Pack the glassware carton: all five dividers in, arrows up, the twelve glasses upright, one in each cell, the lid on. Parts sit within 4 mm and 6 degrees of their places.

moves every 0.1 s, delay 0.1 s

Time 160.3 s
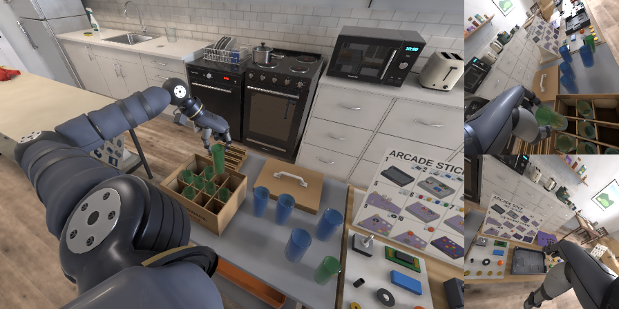C543 R613551242500600500581500559096t515488623i521606624m504606625r487607622l472604602e613538157 L488606374500600500400500492023t515479624i516428626m507455563r490458556l478458551e405568323 E554542

hold
hold
L500509499
L499519499
L499525499e499504497
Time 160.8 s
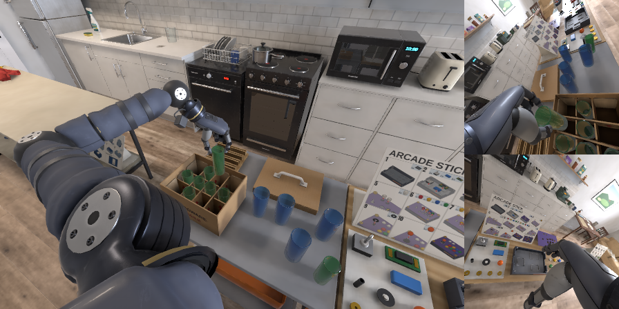C543 R613551242500600500581500559096t515488623i521606624m504606625r487607622l472604602e613538157 L488609374500600500400500492023t515479624i516428626m507455563r490458556l478458551e405567323 E554542

L500526500
L500527500
L500529499
L500531499
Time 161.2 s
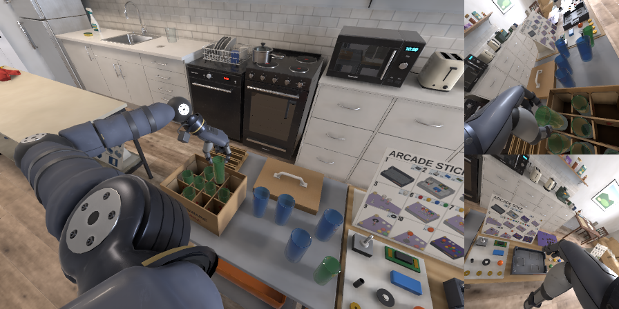C543 R613551242500600500581500559096t515488623i521606624m504606625r487607622l472604602e613538156 L488621373500600500400500492023t515479624i516428626m507455563r490458556l478458551e405569322 E554542

L500532500e502503502
L500528500
L500522500
L500519500
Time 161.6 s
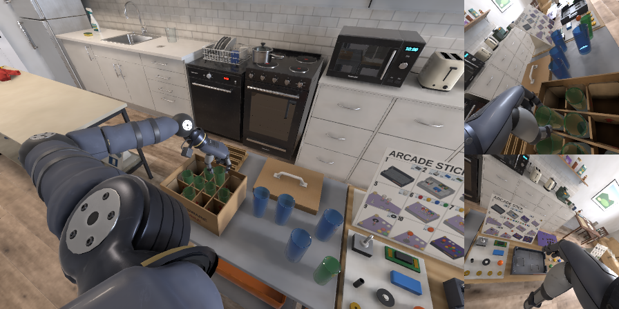C543 R613551242500600500581500559096t515488623i521606624m504606625r487607622l472604602e613538156 L488634373500600500400500492023t515479624i516428626m507455563r490458556l478458551e406569324 E554542

L500517499
L500511499
L500505500
hold
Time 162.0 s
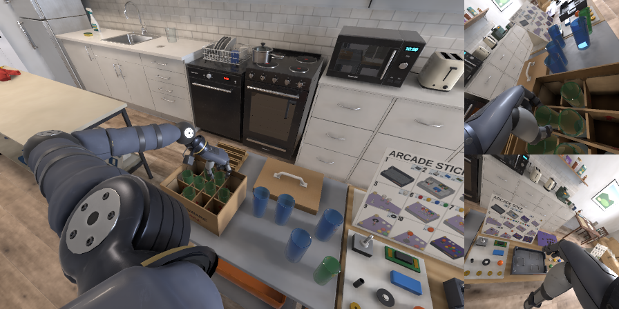C543 R613551242500600500581500559096t515488623i521606624m504606625r487607622l472604602e613538156 L488641373500600500400500492023t515479624i516428626m507455563r490458556l478458551e407569325 E554542

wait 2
Lt501489498i501511498
Lt500496499i500504499
Lt500501500i500499500
L500501500t500502500i500498500
Lt500503500i500497500
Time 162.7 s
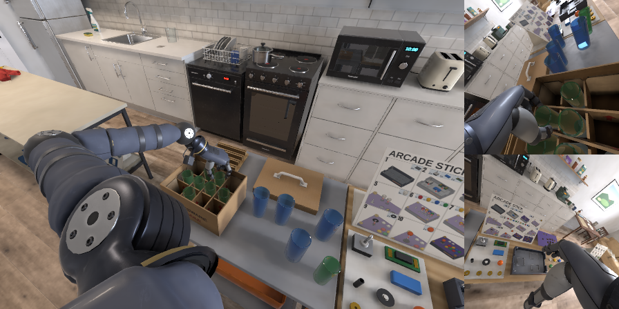C543 R613551242500600500581500559096t515488623i521606624m504606625r487607622l472604602e613538157 L488641373500600500400500492025t516481624i515426626m507455563r490458556l478458551e407569325 E554542

hold
Lt500502500
Lm500501505r500500503l501502502
L500497500m500502507r500501504l500501503
L500487500m500502507r500500505l500502506
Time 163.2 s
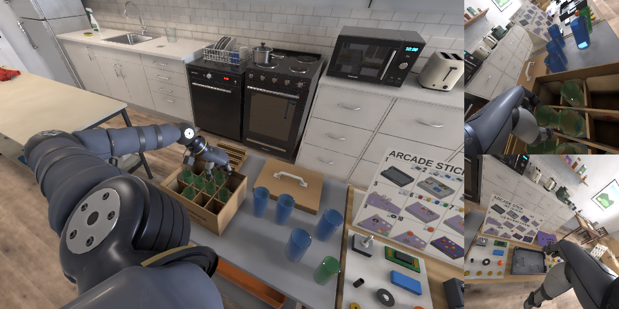C543 R613551242500600500581500559096t515488623i521606624m504606625r487607622l472604602e613538156 L488641373500600500400500492029t516483624i515423626m507455564r490458557l478459552e407569325 E554542

L500475499m500500506r500500504e495502493
L503462496500501500500m500500504r500500504l500500503e495502493
L508456491500504500500m500500503l500500502e497498497
L521468479500510500500e504497506
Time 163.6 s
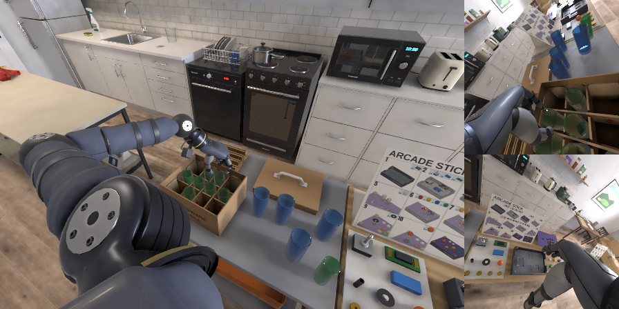C543 R613551242500600500581500559096t515488623i521606624m504606625r487607622l472604602e613538156 L489631373500600500400500492028t516483624i515423626m507457573r490458563l478461557e405569323 E554542

L533484468500515500500r500501501
L539494462499518500500r500501501l501500501
L540499461499519500500r500501501
L540500461500518500500r500501501
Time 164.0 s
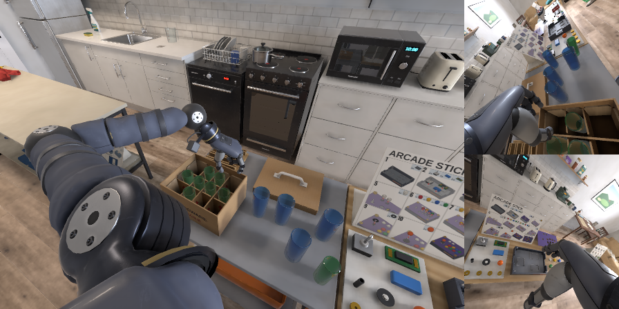C543 R613551242500600500581500559096t515488623i521606624m504606625r487607622l472604602e613538157 L501621361500600500401500512028t516483624i515423626m507457574r490459565l478461559e409566328 E554542

L539500461500518500500
L539500461500518500500
L539500460499518499500
L539500460499518499500
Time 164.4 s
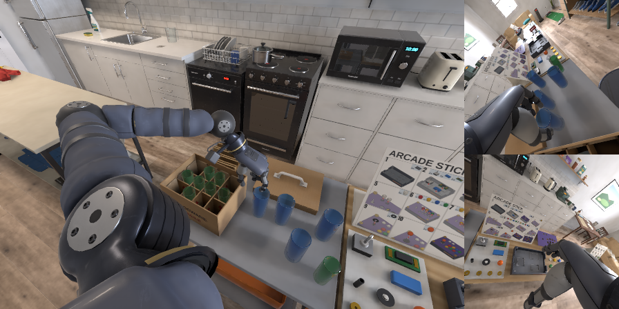C543 R613551242500600500581500559096t515488623i521606624m504606625r487607622l472604602e613538157 L518621344499600501408499539028t516483624i515423626m507457574r490460566l479461559e421558341 E554542

L540499461500518499500
L540499461500519499500
L539499461500519500500
L539500461500518500500e565486515
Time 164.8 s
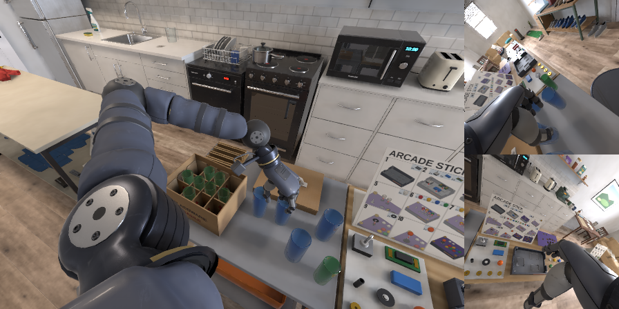C543 R613551242500600500581500559096t515488623i521606624m504606625r487607622l472604602e613538157 L535621327500600500422500563028t516483624i515423626m507457574r490460566l479461559e443551353 E554542

L540500461499517499500e567488509
L539499461499518499500
L538500461500518499500
L536503463500517499500
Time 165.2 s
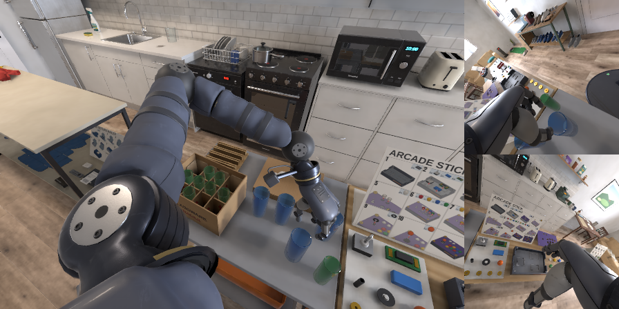C543 R613551242500600500581500559096t515488623i521606624m504606625r487607622l472604602e613537157 L552621310500600500442500582028t516483624i515423626m507457574r490460566l479461559e472546358 E554542

L533507467500515500500e555505491
L521515479500510500500e538508492
L510520491500504499500e520511495
L502516498e505510499
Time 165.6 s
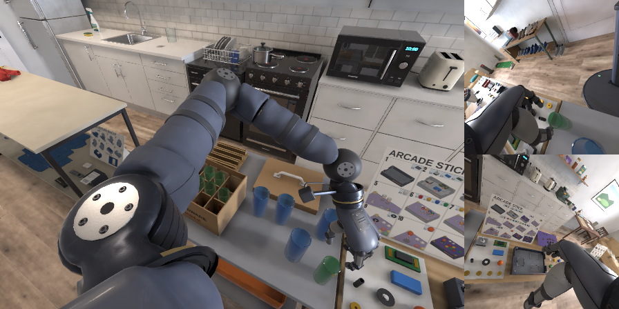C543 R613551242500600500581500559096t515488623i521606624m504606625r487607622l472604602e613537157 L566625296499600500461499592028t516483624i515423626m507457574r490460566l479461559e494548355 E554542

L499508501e501504500
L499503501
hold
hold
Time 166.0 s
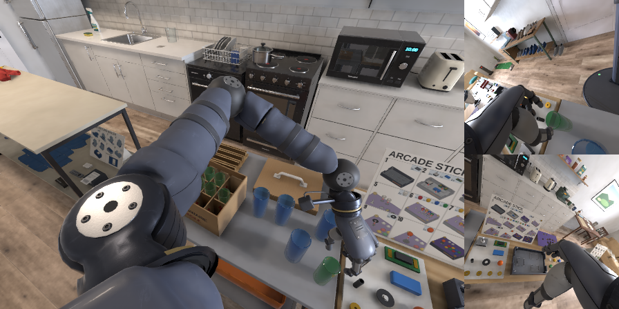C543 R613552242500600500581500559096t515488623i521606624m504606625r487607622l472604602e613538156 L567630296500600500462500592028t516483624i515423626m507457574r490460566l479461559e497552354 E554542

hold
L499510500t500503500i500497500
L499521500
L499526500
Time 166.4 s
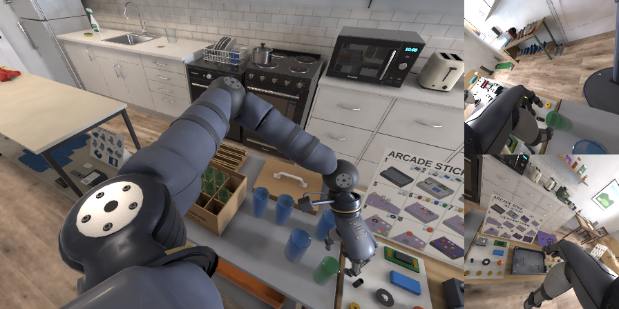C543 R613552242500600500581500559096t515488623i521606624m504606625r487607622l472604602e613538156 L567632296500600500462500592029t516484624i515423626m507457574r490460566l479461559e496553354 E554542

L500524500500501500500
L500517500
L500508500500500500500e503503499
Le501498500
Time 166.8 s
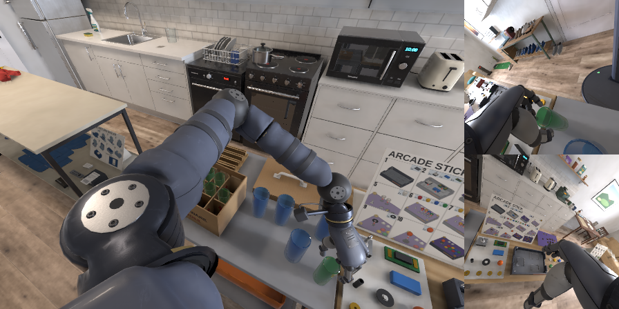C543 R613552242500600500581500559096t515488623i521606624m504606625r487607622l472604602e613538156 L566642296500600500462500593032t515486624i515421626m507457574r490460566l479461559e498559353 E554542

hold
hold
hold
Lt500495500i500504500
Lt500494500i500505500
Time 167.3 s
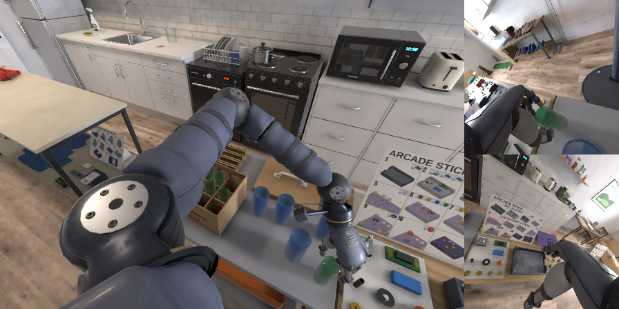C543 R613551242500600500581500559096t515488623i521606624m504606625r487607622l472604602e613538157 L566641296500600500462500593032t515486624i515421626m507457574r490460566l479461559e499558353 E554542

Li500505500
Lt500496500i500505500
Lt499500500i500505500
Lt500498500i500503500
Lt500492499i500507499m500500499r500500499l500500499
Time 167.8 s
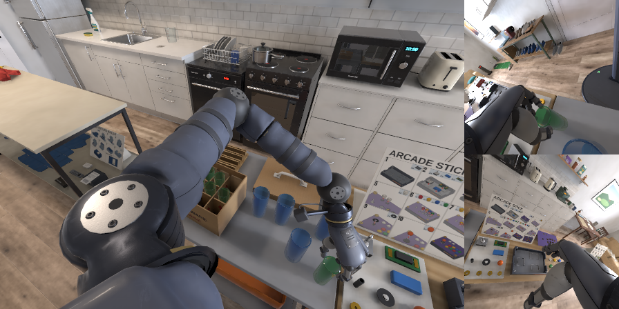C543 R613551242500600500581500559096t515488623i521606624m504606625r487607622l472604602e613538157 L566641296500600500462500593025t515482625i515427626m507457574r490460566l479461559e499558353 E554542

Lt501486497i501512497m500500497r500500497l500500497
L500499500t501485497i502514497
L500489500t501484497i502516497m500500497r500500497l501500497
L500476500m500500497r500500497l501499498
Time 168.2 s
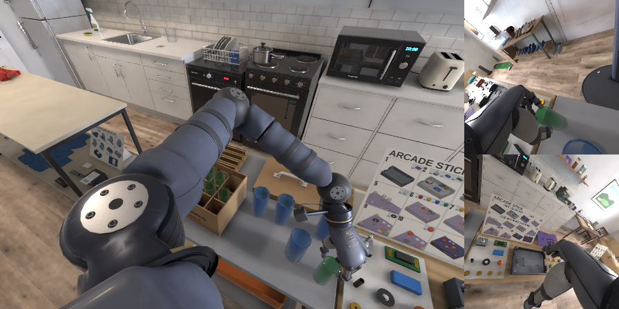C543 R613551242500600500581500559096t515488623i521606624m504606625r487607622l472604602e613538157 L566641296500600500462500593022t515480624i515428625m507457571r490460563l479461557e499558353 E554542

L500462500m500500497l501499498e493480502
L499453500m500500497r500500497l500500498e491474502
L499448500e491474501
L498448501i502515496m500500497r499499497l500500498e488474501
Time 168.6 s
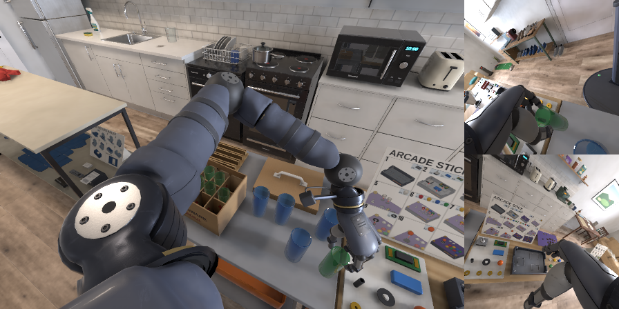C543 R613551242500600500581500559096t515488623i521606624m504606625r487607622l472604602e613538157 L566624296500600500462500593022t515480624i515428626m507457567r491460559l479460554e495550354 E554542

L491450505e481477502
L483453510e473481503
L471464516m500499498r500499499l500499499e461488505
L462477521e451496506
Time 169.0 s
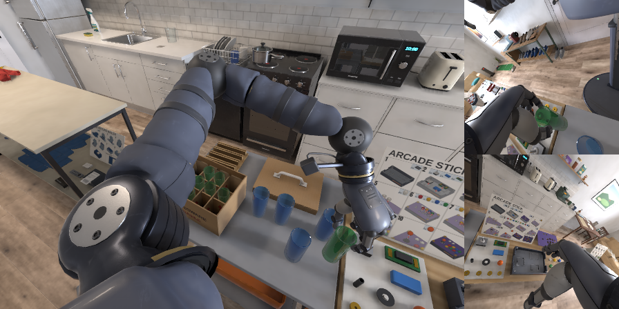C543 R613551242500600500581500559096t515488623i521606624m504606625r487607622l472604602e613537157 L561603299501600500462500593022t515480624i515428625m507457565r490459557l479460552e487540355 E554542

L456488525e447504504
L454496526m500499499r500498499l500499499e445510501
L454500526500499501500e444513497
L454501526e444516493
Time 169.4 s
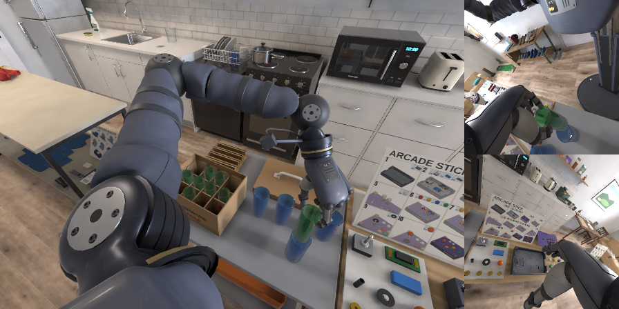C543 R613551242500600500581500559096t515488623i521606624m504606625r487607622l472604602e613538156 L542598309501600500462500592023t515480624i515428625m507455563r490458556l478458551e465541357 E554542

L454501526e445518489
L453501526e449518485
L453501527
L454501527
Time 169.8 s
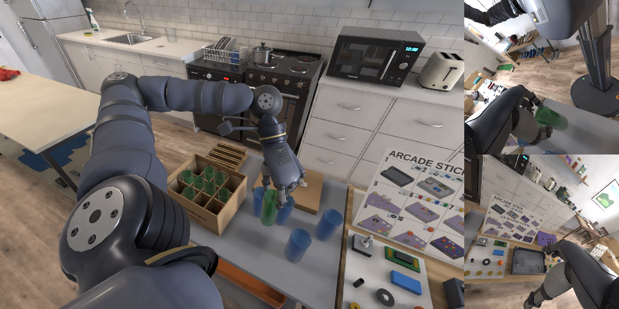C543 R613551242500600500581500559096t515488623i521606624m504606625r487607622l472604602e613538156 L522599320501600500461500592023t515480624i515428625m507455563r490457556l478458551e440549352 E554542

L454501526
L454500526e464521474
L454500527
L454501527
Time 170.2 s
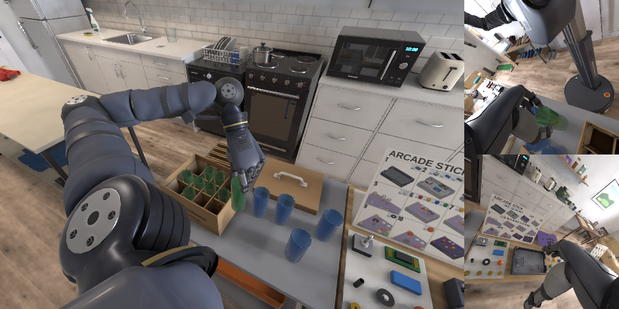C543 R613551242500600500581500559096t515488623i521606624m504606625r487607622l472604602e613538156 L502598332501600500461500592023t515480624i515428625m507455563r490457556l478458551e422557342 E554542

L454501526
L455500526e481513479
L459500524500500501500e485512482
L465502521e488509485
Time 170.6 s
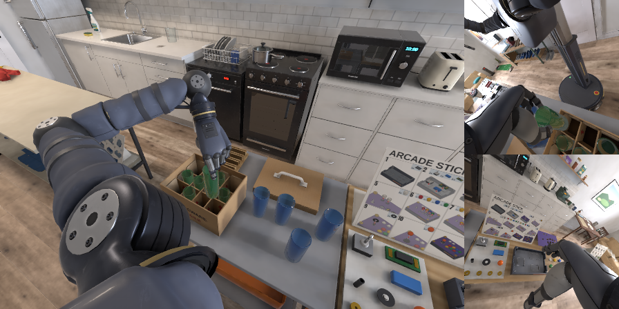C543 R613551242500600500581500559096t515488623i521606624m504606625r487607622l472604602e613538157 L483598343501600500461501592023t515480624i515428625m507455563r490457556l478458551e411564331 E554542

L474509515e492501490
L484515510e494496493
L492517505e496495496
L498514501
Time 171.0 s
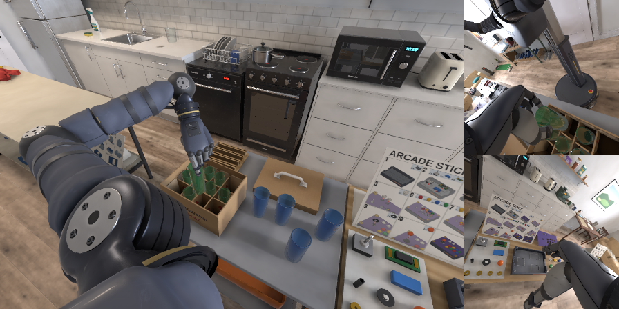C543 R613551242500600500581500559096t515488623i521606624m504606625r487607622l472604602e613538156 L473603348501600500461501592023t515480624i515428625m507455563r490457556l478458551e407566326 E554542

L500509500
L500505500
hold
L500500500
